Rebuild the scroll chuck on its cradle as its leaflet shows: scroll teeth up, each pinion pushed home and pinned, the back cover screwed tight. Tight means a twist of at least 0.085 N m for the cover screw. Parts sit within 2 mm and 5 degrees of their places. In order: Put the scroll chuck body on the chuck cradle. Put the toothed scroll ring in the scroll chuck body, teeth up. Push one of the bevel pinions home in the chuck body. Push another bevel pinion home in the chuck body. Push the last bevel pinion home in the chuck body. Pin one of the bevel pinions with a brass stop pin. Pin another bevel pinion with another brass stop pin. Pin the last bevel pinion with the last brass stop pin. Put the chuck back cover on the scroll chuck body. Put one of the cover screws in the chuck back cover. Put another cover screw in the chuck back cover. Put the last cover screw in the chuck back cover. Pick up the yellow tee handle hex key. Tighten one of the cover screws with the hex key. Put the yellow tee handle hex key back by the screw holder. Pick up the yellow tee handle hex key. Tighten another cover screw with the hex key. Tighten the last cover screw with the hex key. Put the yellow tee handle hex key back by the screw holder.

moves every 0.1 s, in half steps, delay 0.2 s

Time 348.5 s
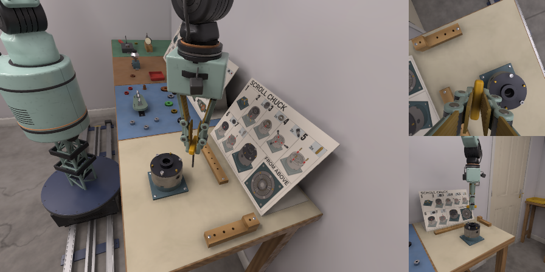C538 R498590353501600499400502509014e422432405

R473500522502418504500
R480500515502422504500
R488502508503434503500
R495504503502452501500
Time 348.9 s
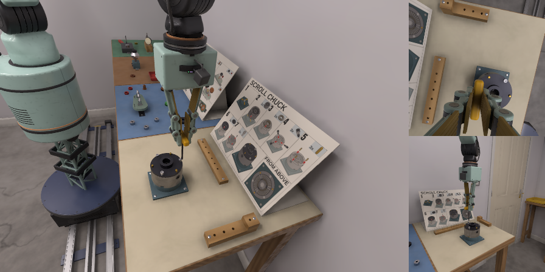C538 R490589359501600499412500452014e417426409

R499504502502474501500
R499500502
hold
hold
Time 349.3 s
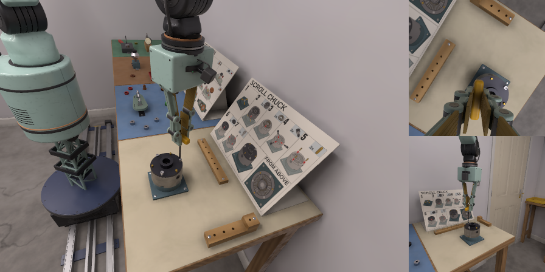C538 R490589360500600500431500428014e417426409

R500504500
R500508500
R500510500
R500510500498506499500
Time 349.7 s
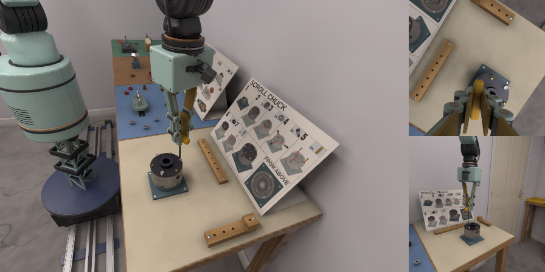C538 R489590360500600500430500428014e417426409

R500510500498534499500
R500510500500564500500
R500510500500582500500
R500510500500586500500
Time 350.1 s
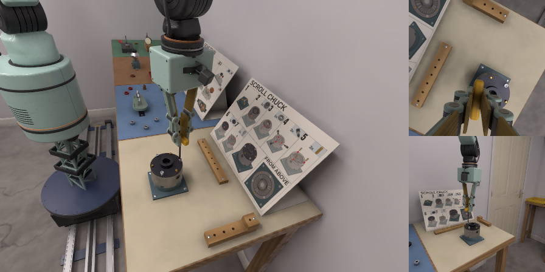C538 R489590360500600500420500440014e417426409

R500510500500586500500
R500510500500584500500
R498510499500584500500
R497510500500586500500
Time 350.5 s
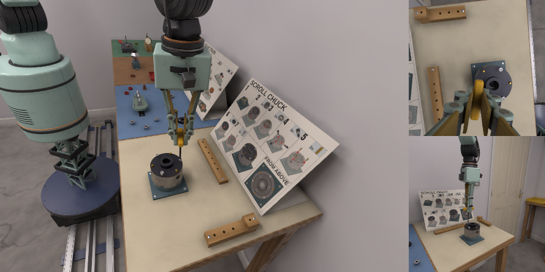C538 R489590360500600500400500496014e417426409

R499508502500586500500
R499508502499586502500
R500508500499584502500
R500508500500584500500
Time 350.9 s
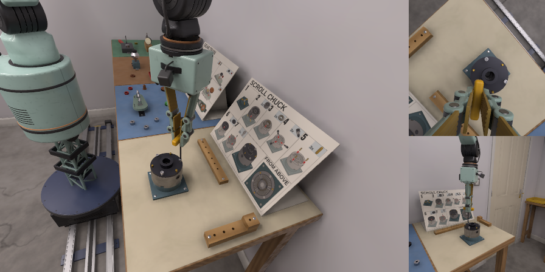C538 R489590360501600500416501554014e417426409

R500508500500586500500
R500508500500586500500
R500508500500586500500
R498508499500584500500
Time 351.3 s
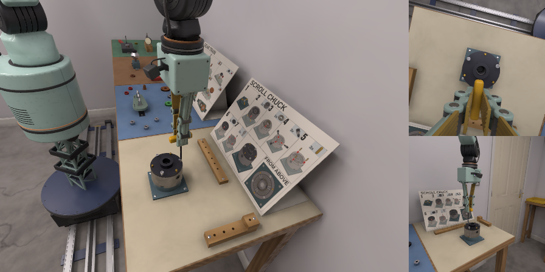C538 R489590360500600500462500592014e417426409

R498508499500586500500
R500508500500586500500
R499508502500586500500
R499508502500584500500
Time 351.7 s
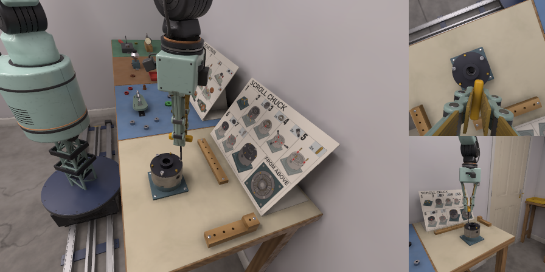C538 R489590360500600500521500598014e417426409

R500508500500584500500
R500508500502586501500
R500508500502586501500
R500508500500586500500
